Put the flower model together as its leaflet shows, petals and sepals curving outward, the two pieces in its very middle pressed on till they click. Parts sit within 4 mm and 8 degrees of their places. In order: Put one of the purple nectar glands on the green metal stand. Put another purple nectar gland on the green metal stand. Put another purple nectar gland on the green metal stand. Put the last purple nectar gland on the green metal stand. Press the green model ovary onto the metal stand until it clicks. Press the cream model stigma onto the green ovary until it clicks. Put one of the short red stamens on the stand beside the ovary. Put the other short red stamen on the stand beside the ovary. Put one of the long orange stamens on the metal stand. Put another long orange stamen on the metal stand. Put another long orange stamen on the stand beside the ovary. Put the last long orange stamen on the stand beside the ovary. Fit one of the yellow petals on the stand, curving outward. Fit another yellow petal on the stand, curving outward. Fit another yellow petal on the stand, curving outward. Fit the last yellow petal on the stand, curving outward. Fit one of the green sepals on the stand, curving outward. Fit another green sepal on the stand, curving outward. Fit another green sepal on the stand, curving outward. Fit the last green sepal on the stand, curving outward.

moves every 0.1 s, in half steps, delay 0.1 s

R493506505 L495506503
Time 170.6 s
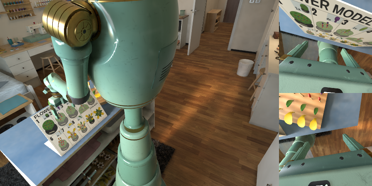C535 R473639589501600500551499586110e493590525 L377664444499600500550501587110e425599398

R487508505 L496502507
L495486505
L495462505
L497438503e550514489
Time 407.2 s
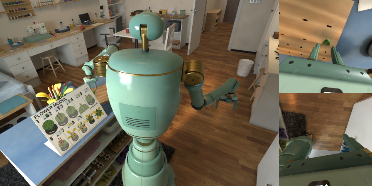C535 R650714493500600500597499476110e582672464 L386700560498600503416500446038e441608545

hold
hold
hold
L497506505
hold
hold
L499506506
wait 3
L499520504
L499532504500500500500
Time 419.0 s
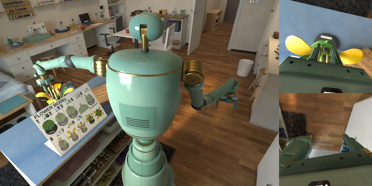C535 R650714493501600500597499476110e582672464 L312677524501600493558505582034e376612513

L507382497
L532388487e580400580
L566406472
L593428462
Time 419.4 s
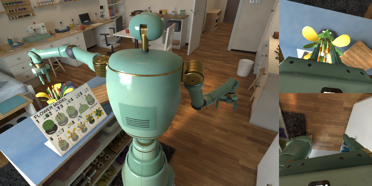C535 R650714493501600500597499476110e582672464 L316654523501600493558505582034e382597521

L606450457
L595472460
L570488471
L540498485
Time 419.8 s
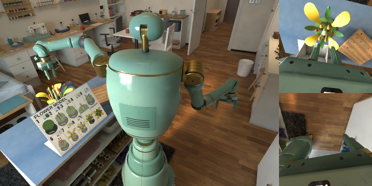C535 R650715493501600500597499475110e582672464 L336641514501600494558505582034e401588534

L515504495
hold
hold
hold
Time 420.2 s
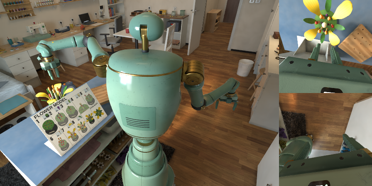C535 R650714493501600500597499476110e582672464 L342641511502600493558505582034e406587537

hold
hold
L493502505
hold
hold
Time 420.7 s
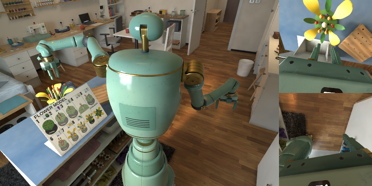C535 R650714493500600500597499476110e582672464 L342640511502600493558505582034e405587537

hold
hold
hold
hold
